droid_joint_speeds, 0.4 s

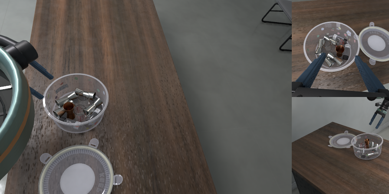R joints -90 85 80 135 74 63 19, 394 -27 1050, 30 -57 -76, -89 -46 0, 80. Torso joints 577. Camera 151 -498 1706, 55 21 -81, 56 -81 17

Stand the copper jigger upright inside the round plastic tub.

done
